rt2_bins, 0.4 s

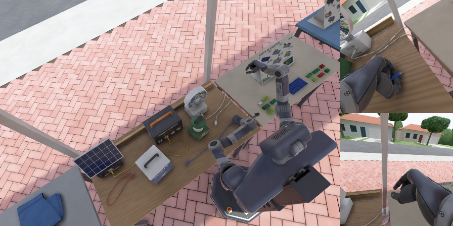R 580 -367 368, 43 40 -80, 87 -43 25, 0, tips 15 35 125, 16 58 125, 6 43 74, -10 40 66, -22 39 60. L 412 -220 -3, 2 -18 -98, -99 -12 0, 0, tips 18 -35 106, 19 -56 109, 7 -45 63, -10 -43 56, -22 -42 51. Base. Camera 40 463 1426, 47 -16 -87, -53 -84 -13

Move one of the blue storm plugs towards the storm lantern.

0 128 128 128 128 128 128 253 128 128 128 128 128 128 128 128 128 128 128 128 128 128 128 128 128 128 128 128 128 230 128 135 129 127 121 128 128 128 129 128 128 129 128 128 129 128 128 128
